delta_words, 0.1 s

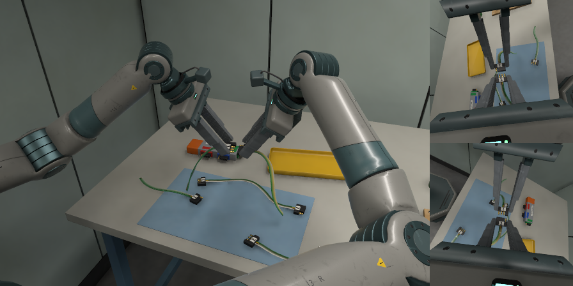R 57 452 712, -44 83 34, 24 -26 94, 32. L 4 452 727, 53 84 10, -24 26 -94, 32. Camera 639, -2 52 85, 100 5 0

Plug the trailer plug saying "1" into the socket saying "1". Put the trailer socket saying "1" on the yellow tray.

R right 0 tipaway 0 close 32 L right 0 close 32
